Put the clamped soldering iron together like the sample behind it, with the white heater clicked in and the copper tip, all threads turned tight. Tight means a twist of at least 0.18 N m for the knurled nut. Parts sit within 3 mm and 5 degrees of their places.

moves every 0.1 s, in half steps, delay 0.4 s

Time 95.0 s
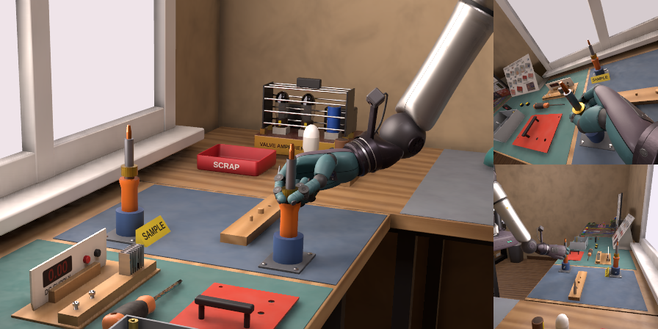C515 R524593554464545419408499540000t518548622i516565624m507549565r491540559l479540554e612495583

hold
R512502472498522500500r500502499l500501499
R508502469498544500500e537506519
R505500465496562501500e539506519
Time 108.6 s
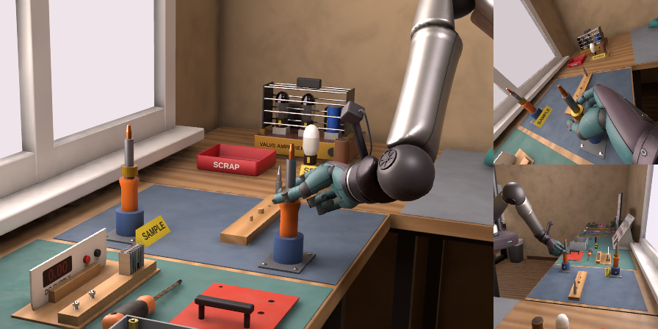C515 R521592557414546523526500597018t516528624i517571625m506549570r491541560l479540555e584512576

Rr500500502
Rr500500502
Rr500500502l501499501
R510494499t500490500i500508500
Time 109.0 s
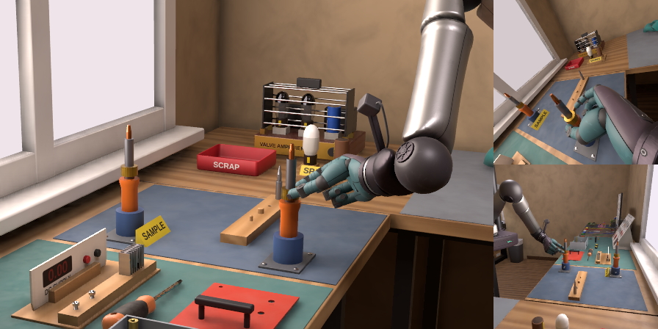C515 R527589557414546524527500596023t515522624i515575625m506544573r490540563l478540558e587509577

R525482493t500487500i500511500r500500501
R545462488e521458491
R560434484e537422473
R568412483i500502500e556400468
R568396481e577394469
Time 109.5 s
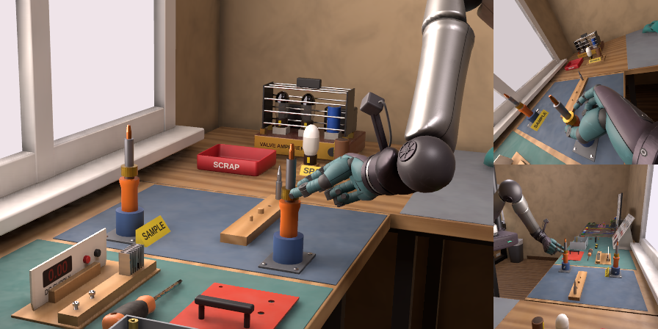C515 R528589556415546524527500596027t515518625i515576626m506544574r490540566l479539560e587509577

R562396483e591402471
R549410487e588420478
R535434491
R521460493
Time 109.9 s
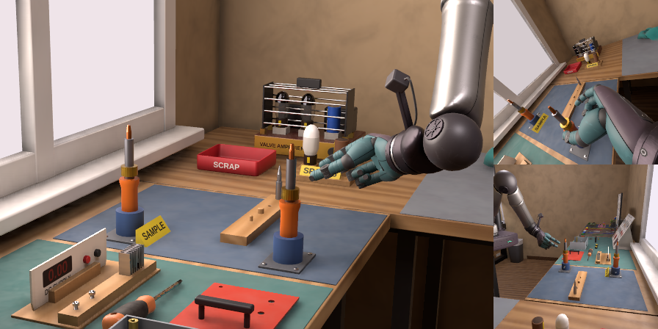C515 R536578554414546524527500596039t515509625i515584626m506544574r490540566l479539560e592500575

hold
hold
hold
hold
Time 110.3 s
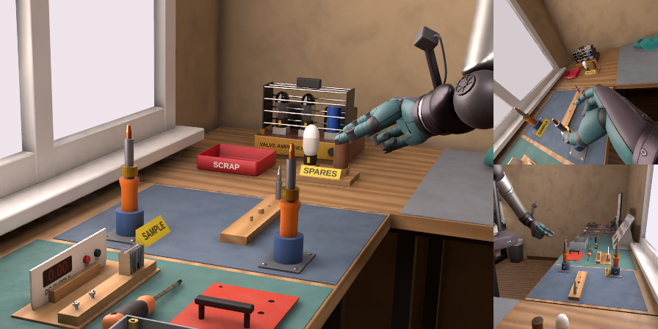C515 R544565552415546524527500596040t515509625i515584626m506544574r490540566l479539560e606486571

hold
hold
hold
hold
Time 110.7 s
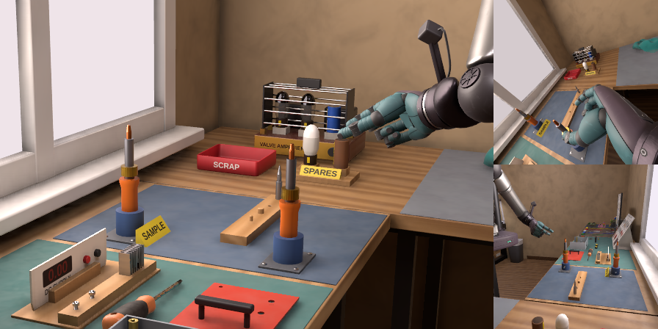C515 R544564552415546524527500596040t515509625i515584626m506544574r490540566l479539560e608484570

hold
hold
hold
hold
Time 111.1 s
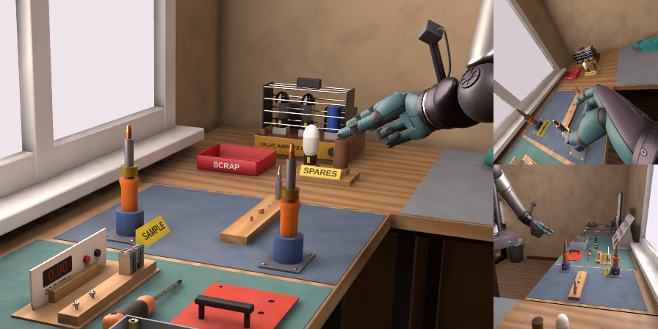C515 R544564552415546524527500596040t515509625i515584626m506544574r490540566l479539560e608484570

hold
hold
hold
hold
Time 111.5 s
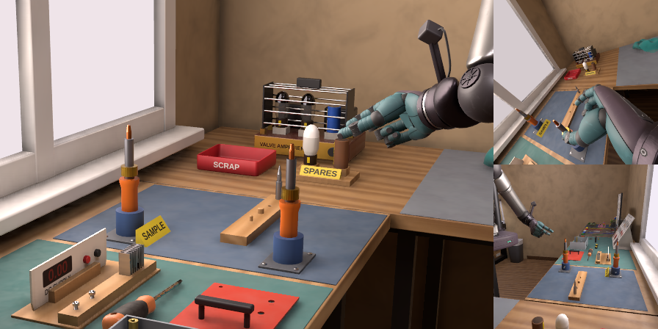C515 R544564552415546524527500596040t515509625i515584626m506544574r490540566l479539560e608484570

done
